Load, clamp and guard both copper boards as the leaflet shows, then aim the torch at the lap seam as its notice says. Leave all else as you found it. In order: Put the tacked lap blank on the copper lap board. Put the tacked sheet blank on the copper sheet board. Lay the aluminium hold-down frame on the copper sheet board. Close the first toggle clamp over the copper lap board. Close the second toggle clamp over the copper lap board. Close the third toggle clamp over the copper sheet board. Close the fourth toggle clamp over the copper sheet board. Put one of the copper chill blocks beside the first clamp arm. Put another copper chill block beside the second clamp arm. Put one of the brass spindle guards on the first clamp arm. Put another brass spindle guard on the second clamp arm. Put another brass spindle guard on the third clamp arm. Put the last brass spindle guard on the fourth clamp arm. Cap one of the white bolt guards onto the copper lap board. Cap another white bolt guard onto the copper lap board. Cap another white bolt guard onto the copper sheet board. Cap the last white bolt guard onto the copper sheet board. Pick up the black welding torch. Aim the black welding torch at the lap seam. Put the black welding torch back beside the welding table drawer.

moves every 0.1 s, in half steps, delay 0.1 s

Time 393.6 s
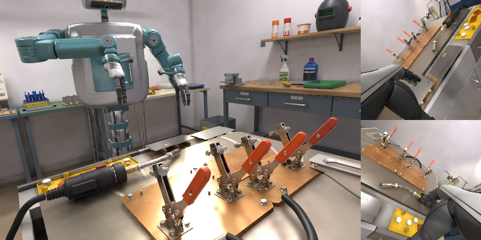C514 R443524459500600500535500406096t515488623i521606624m504606625e361474470 L500541523500600500465500594096t515512623i521394624m504394625e495521612

hold
R482502501500502500500 L500496496500506500500
R454508502500506500500 L502492490498518500500
R426514502500512500500 L505488484496530502500
R406516503500516500500 L505484480494538502500
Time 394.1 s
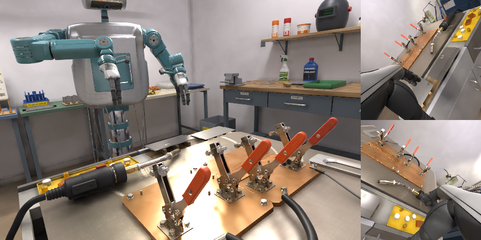C514 R437525459500600500532500405096t515488623i521606624m504606625e357475470 L500540521500600499474501596096t515512623i521394624m504394625e497520612

R396518505500516500500 L507482476494542502500
R392518503500516500500 L507480476494544504500
R392520503502516502500 L507480476494546504500
R392520505502516502500 L507480476494546502500
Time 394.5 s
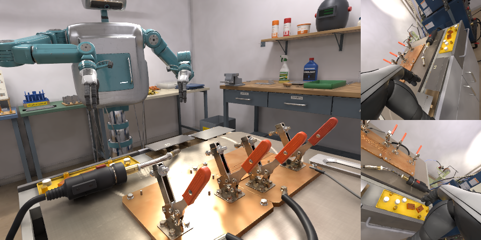C514 R414529460501600499520499402096t515488623i521606624m504606625e339476471 L501536516497600495505505600096t515512623i521394624m504394625e507514610

R394518505500516502500 L507480474492546502500
R394518503500516502500 L507480474492546504500e532480465
R394518503502518500500 L507480474494546504500e528484459
R394518505502518500500 L507480474494546502500
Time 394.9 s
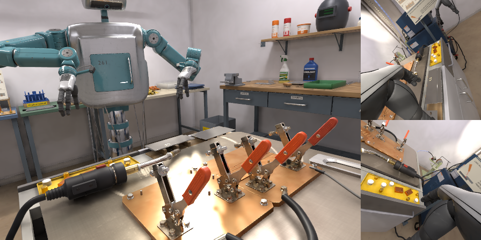C514 R391533461500600500508500400096t515488623i521606624m504606625e319476476 L503531510493599492539510592096t515512623i521394624m504394625e515508604

R394518505500516502500 L505482474494546502500
R394518503500516502500 L507482476494546502500
R394518503500516500500 L507482476494544502500
R396518505500516500500 L507484478494540502500
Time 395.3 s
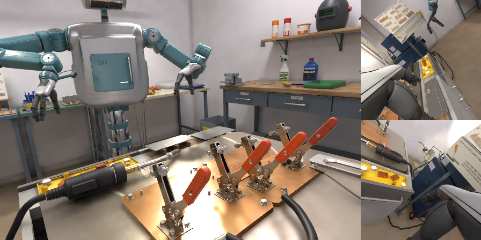C514 R368537462500600500496500400096t515488623i521606624m504606625e299473488 L504527505489599490567515573096t515512623i521394624m504394625e521505594

R414516504500514500500 L505486482496530502500
R440510501500510500500 L503490488498522500500
R466506500 L502494492498514500500
R486502501
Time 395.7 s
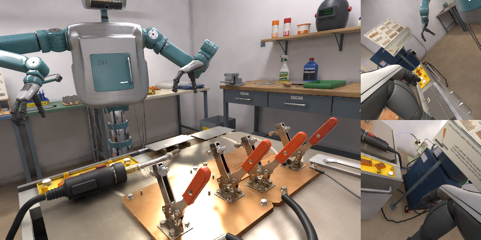C514 R352539462500600500487500401096t515488623i521606624m504606625e287468501 L505525502486599490581517556096t515512623i521394624m504394625e522503584

hold
hold
hold
B501500503
B505501511
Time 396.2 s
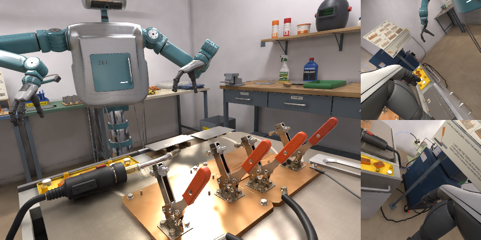C514 R351540463500600500487500401096t515488623i521606624m504606625e286467503 L505524501486598490581518555096t515512623i521394624m504394625e522503583

B511503522
B516505534
B520506544
B524507552
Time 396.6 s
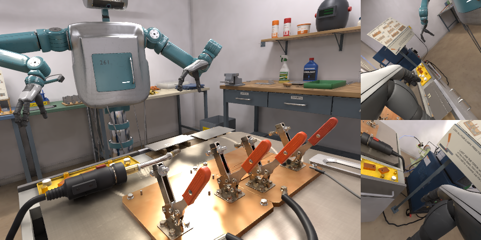C514 R358539458500600500492500400096t515488623i521606624m504606625e293467492 L510524504486598489579517559096t515512623i521394624m504394625e524503587

B528509560
B530510566
B532511571
B534511575
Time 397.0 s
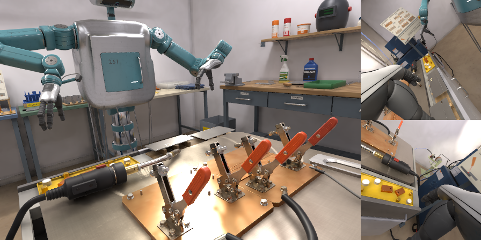C514 R391540441500600500512500401096t515488623i521606624m504606625e318467464 L531524516489598487565518574096t515512623i521394624m504394625e528503600

R500500500 B535511576
B535512576
B534512575
B532511572
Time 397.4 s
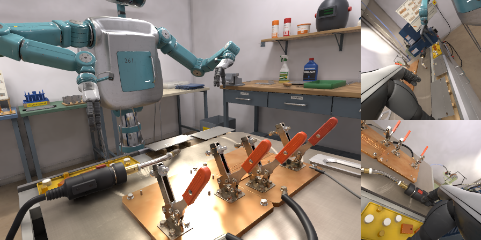C514 R434540430500600500534500406096t515488623i521606624m504606625e357467436 L552524536492598484546518587096t515512623i521394624m504394625e530503616

B530510566
B527508560
B524507552
B520506544
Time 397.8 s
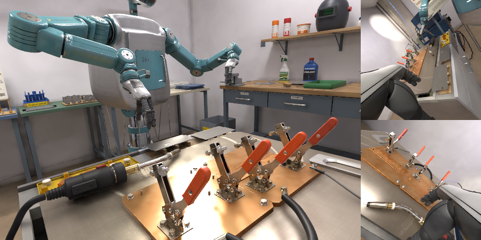C514 R473540429500600500553500415096t515488623i521606624m504606625e397467419 L567524557495598483527518595096t515512623i521394624m504394625e528503631

B516505534
B511503523
B505501512
hold
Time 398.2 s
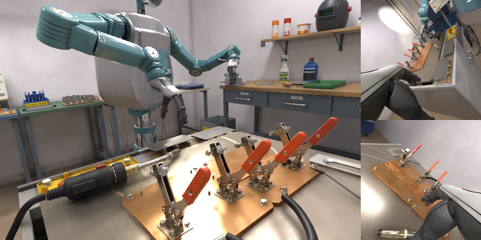C514 R493540432500600500562500422096t515488623i521606624m504606625e419467414 L572525570497598482517518597096t515512623i521394624m504394625e526503639

hold
hold
hold
hold
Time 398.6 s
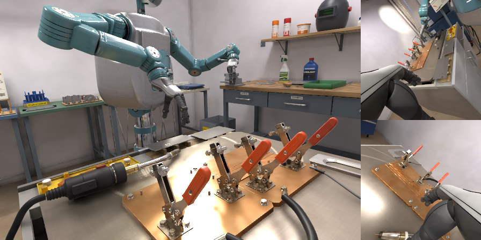C514 R493540432500600500563500422096t515488623i521606624m504606625e420467413 L572524570497598483516518597096t515512623i521394624m504394625e526503639

R500502502502500500500
R498506510506500500500
R497512522514502501500
R496516534520504501500
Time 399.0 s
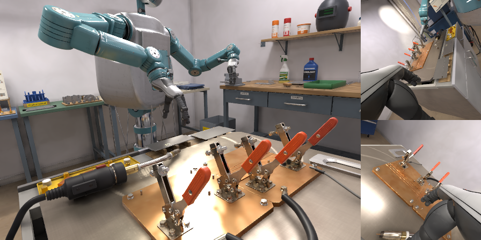C514 R493540433500600502563501422096t515488623i521606624m504606625e420467413 L572524570497598483516518597096t515512623i521394624m504394625e526503639

R494520544528506503500
R491522556536506504500
R489522566542510504500
R488520578548514504500
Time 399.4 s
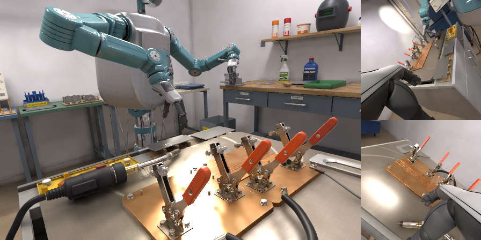C514 R492544443499598522559518422096t515488623i521606624m504606625e420468413 L572524570497598483516518597096t515512623i521394624m504394625e526503639

R488516588556518505500
R487508596562522507500
R489498602566528511500e510502498
R493486604571534513500
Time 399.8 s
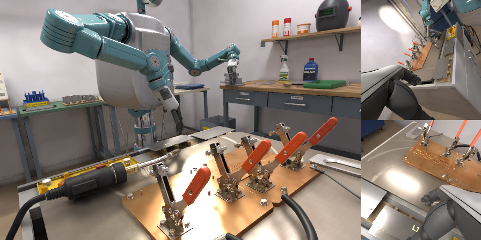C514 R489547463500581558548551428096t515488623i521606624m504606625e421470413 L572524570497598483516518597096t515512623i521394624m504394625e526503639

R499474602575540516500
R505464594577548520500
R516454585579554524500
R527448569581560530500e510508500
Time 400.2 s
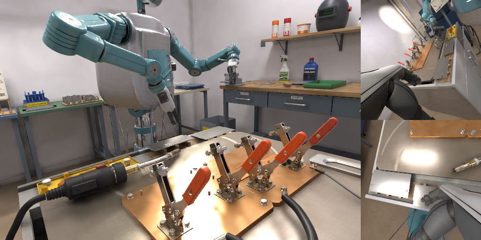C514 R490541486516541590522587456096t515488623i521606624m504606625e423471413 L572524570497598483516518597096t515512623i521394624m504394625e526503639

R538446552582568534500e510506500
R551450528582576540500e508508500
R558460505582582546500e510512502
R563474483584588552500e510516502
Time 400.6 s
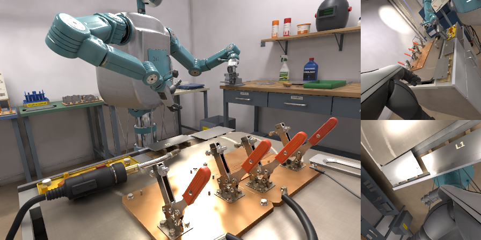C514 R499528497557496582489599513096t515488623i521606624m504606625e424473414 L572524570497598483516518597096t515512623i521394624m504394625e526503639

R564494463585594560500
R557518447587600566500
R541536440589602568500e518522505
R523550445587600564500e520526505
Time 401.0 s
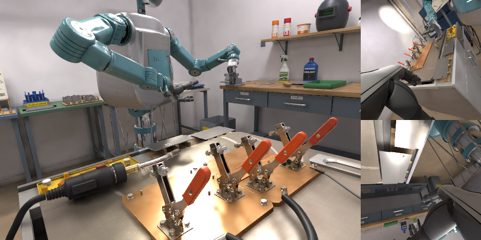C514 R514526488598497520486561578096t515488623i521606624m504606625e427477414 L572524570497598483516518597096t515512623i521394624m504394625e526503639

R506552454583594558500e522526507
R494552466580588550500e522526507
R485546475576584542500e522524507
R479544481572580536500e522524509
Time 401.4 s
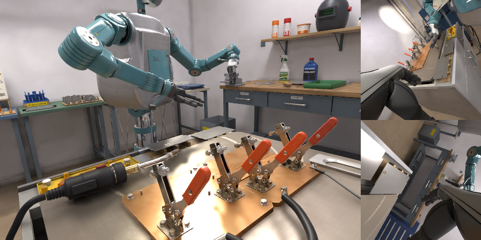C514 R516539476582546466535507593096t515488623i521606624m504606625e432482415 L572524570497598483516517597096t515512623i521394624m504394625e526503639

R475540487567578531500e522522509
R470536491561578527500e521524511
R468532494555576521500e519524511
R466528496551574516500e519522511
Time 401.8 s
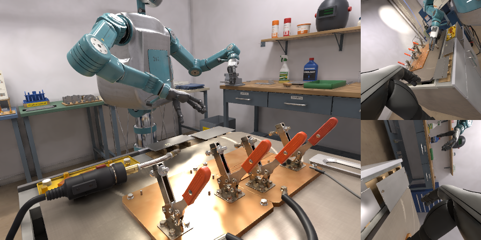C514 R509549472543581461582482554096t515488623i521606624m504606625e436487417 L572524570497598483516518597096t515512623i521394624m504394625e526503639

R466524496545572514500e519520511
R466522496539570512500e517520511
R466518496534566510500e517520513
R466514496528562505500e515518511
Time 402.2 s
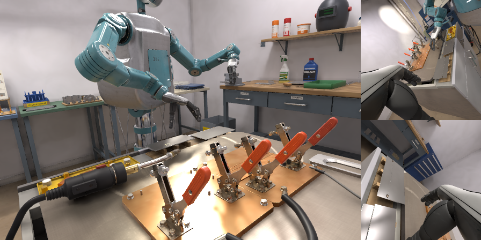C514 R500555472516596476598483497096t515488623i521606624m504606625e440491419 L572524570497598483516517597096t515512623i521394624m504394625e526503639

R466512494522558503500e515516511
R468510494518554503500e513518513
R470506495514548503500e511516513
R474504497510544500500e512516511
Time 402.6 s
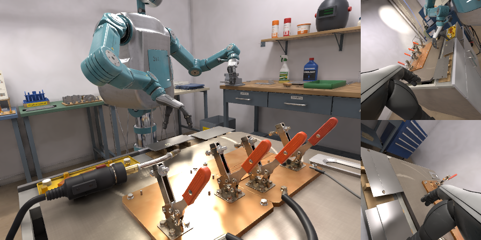C514 R493558471505599490587490453096t515488623i521606624m504606625e442495422 L572524570497598483516518597096t515512623i521394624m504394625e526503639

R476502495508538500500e512512511
R480502495506532500500e510510508
R484500495502526500500e508508506
R486500497502520500500e506508506
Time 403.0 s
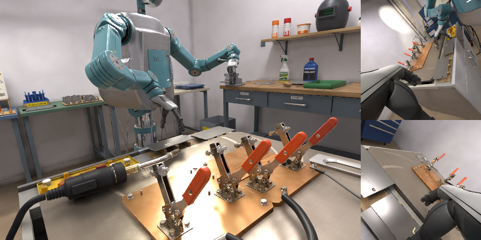C514 R487559471503600495570495429096t515488623i521606624m504606625e444498423 L572524570497598483516518597096t515512623i521394624m504394625e526503639

R490500498502516498500e504506504
R494500498500510498500
hold
hold
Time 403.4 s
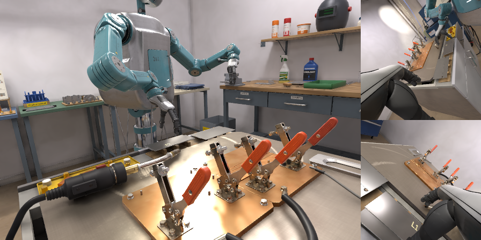C514 R485559470504600496561495421096t515488623i521606624m504606625e445499424 L572524570497598483516518597096t515512623i521394624m504394625e526503639

R506524502
R512550505500502502500
R510558504
R506550502e507514512
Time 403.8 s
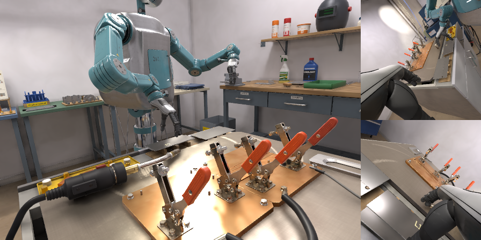C514 R486564470503600496560495420096t515488623i521606624m504606625e446501426 L572524570497598483516518597096t515512623i521394624m504394625e526503639

R500542500
R502532500
R504518494
R509504488
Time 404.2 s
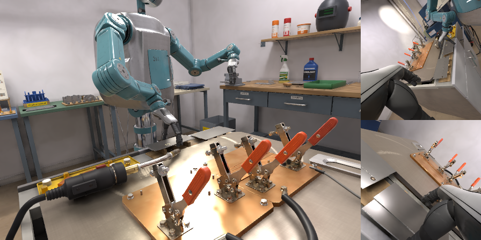C514 R487573471502600496560495420096t515488623i521606624m504606625e446504428 L572524570497598483516517597096t515512623i521394624m504394625e526503639

R509498486
R511498486
R511500485
R511500486t500503501
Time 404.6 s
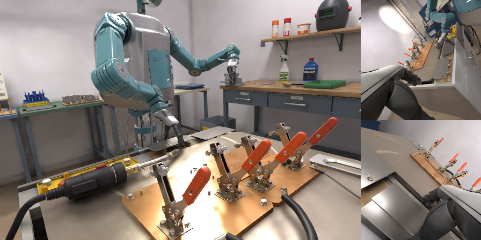C514 R489574468503600496560495420096t515485622i521606624m504606625e446503427 L572524570497598483516518597096t515512623i521394624m504394625e526503639

R504500496t500504501
R496500504
R492500508t500504501
R494500510
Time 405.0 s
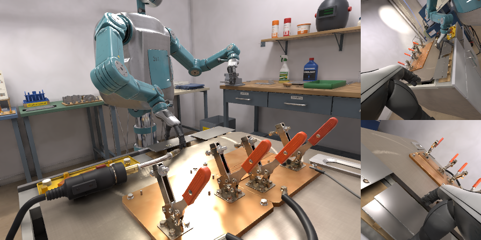C514 R490574467503600496560495420096t515488623i521606624m504606625e446502427 L572524570497598483516518597096t515512623i521394624m504394625e526503639

R496500508t499500500
Rt500498500
hold
hold
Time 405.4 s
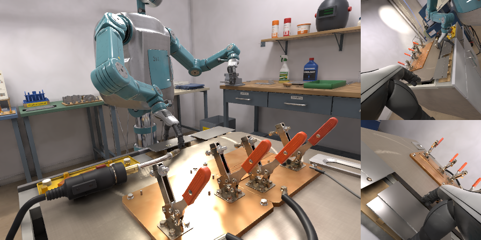C514 R489574469503600496560495420096t515489623i521606624m504606625e446503427 L572524570497598483516518597096t515512623i521394624m504394625e526503639

Rt500503501i500498501m500497500
Rt500508501i500492501m500492500
Rt500513501i500489501m500488500
Rt500512500i500488500m500488500
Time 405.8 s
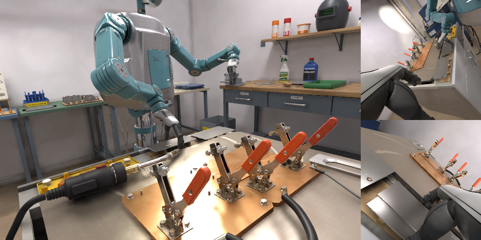C514 R489574469503600496560495420091t515494624i521599626m504601625e446503427 L572524570497598483516518597096t515512623i521394624m504394625e526503639

Rt500501500i500489500m500488500
Rt500503501i500499500m500499500
Rt500515501i500494501m500498500
Rt500528501i500489501m500496500
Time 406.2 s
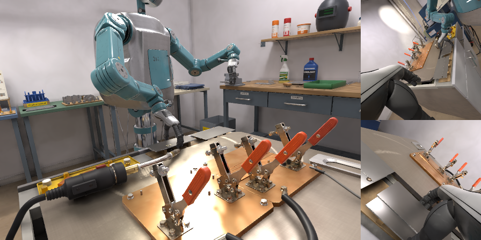C514 R489574468503600496560495420083t516495624i521593625m504593625e446503427 L572524570497598483516518597096t515512623i521394624m504394625e526503639

Rt501534499i499482501m500492500
Rm500490499
Ri499481501
Ri500481500
R502498498
R502480498
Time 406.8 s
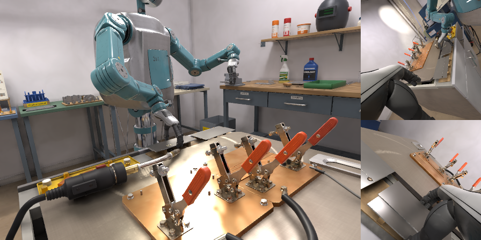C514 R489574469503600496560495420080t515499624i521594626m504594625e446503427 L572524570497598483516518597096t515512623i521394624m504394625e526503639

R504462498e506484490
R514454491e509476484
R529452477e509470482
R554458461t501531498i499480500m500492500e509464478
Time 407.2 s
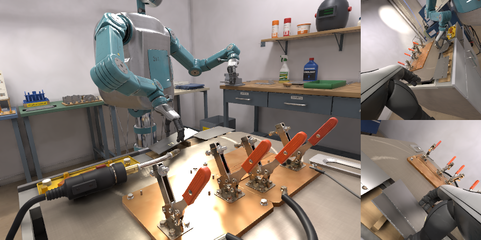C514 R491566467503600496560495420056t516514625i521583626m504587625e447500425 L572524570497598483516518597096t515512623i521394624m504394625e526503639

R573476447t499493500i500501500m500494501e513462481
R579490442e515466485
R550496462
R517498487
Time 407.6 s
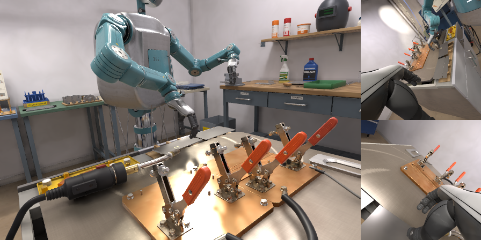C514 R506562456503600496560495420047t515517624i521579626m504580625e449492421 L572524570497598483516517597096t515512623i521394624m504394625e526503639

hold
R500500500500500500500t500499500
R496502502t500493500i500506500m500506500
R492502506500498500500t500488500i500512500m500512500
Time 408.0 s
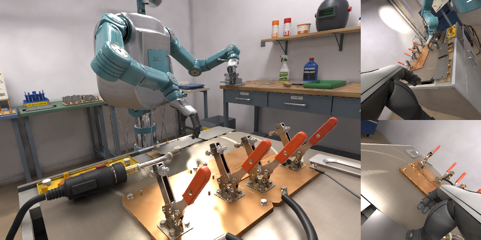C514 R506562456502600496560495420050t515514624i521579626m504580625e450492421 L572524570497598483516518597096t515512623i521394624m504394625e526503639

R488504507500496500500t500484500i500516500m500516500
R486504509500496500500t501486501i500517500m500517500
R481506511500496500500t501488500i500509500m500512500
R481506511500494500500t500492499i500506499
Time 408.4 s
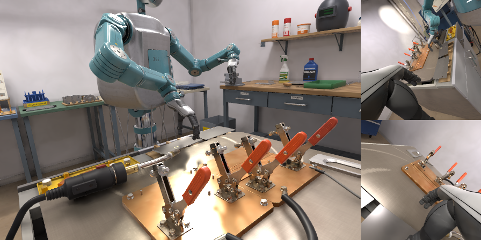C514 R503562457502600496562495422088t515496625i521600626m504599626e449492421 L572524570497598483516518597096t515512623i521394624m504394625e526503639

R481506513500494500500
R481506513500494498500
R481506511500494500500
R482504509500496500500
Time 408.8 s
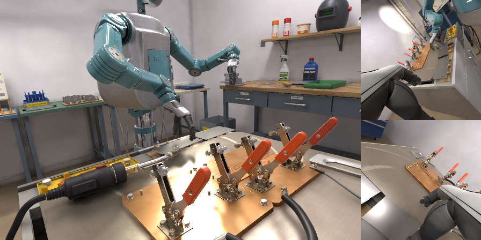C514 R499564460503600496565495425096t515491624i521600626m504603626e446493421 L572524570497598483516518597096t515512623i521394624m504394625e526503639

R486504509500496500500
R488504509500496500500
R490504508
R490502504500498500500
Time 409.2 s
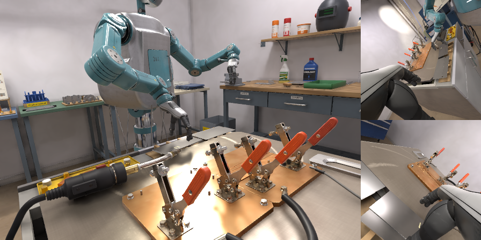C514 R496564462503600496568495427096t515490624i521600626m504603626e445494421 L572524570497598483516518597096t515512623i521394624m504394625e526503639

R494502502
hold
hold
R500518500506500504500
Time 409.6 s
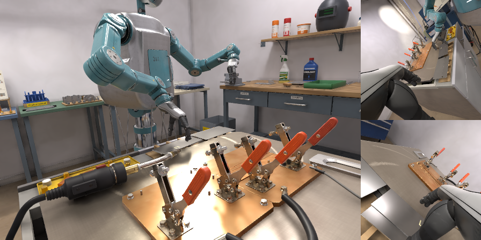C514 R495565462503600496568495427096t515490624i521600626m504603626e444494421 L572524570497598483516518597096t515512623i521394624m504394625e526503639

R500534502510500506500e504498500
R500536500
R500528502502500502500
R494516508
